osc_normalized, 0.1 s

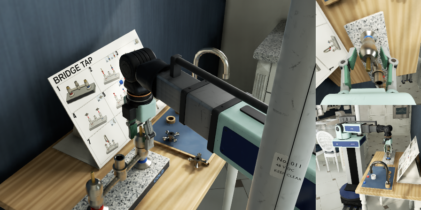R 260 559 120, 1 0 -100, -27 -96 0, 54. Camera -357 144 724, 72 42 -55, 51 -86 0

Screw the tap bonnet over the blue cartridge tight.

[0.000, 0.000, 0.000, -0.005, -0.003, -0.002, 0.71]
